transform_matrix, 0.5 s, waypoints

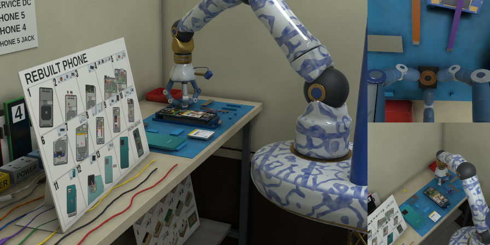R 550 -184 7, -1 0 -100, 47 88 0, 31, tips 0 -25 132, 20 11 132, -20 12 132. Base. Camera -145 1287 477, 41 -86 -31, -90 -43 0
matrix: -0.884 0.467 -0.008 0.550 0.467 0.884 0.000 -0.184 0.007 -0.003 -1.000 0.007; gripper: 0.031; thumb: 0.000 -0.025 0.132; index: 0.020 0.011 0.132; middle: -0.020 0.012 0.132
base: 0.000 0.000 0.000

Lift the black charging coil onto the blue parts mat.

gripper: 0.036; thumb: 0.000 -0.027 0.132; index: 0.022 0.013 0.132; middle: -0.023 0.013 0.132
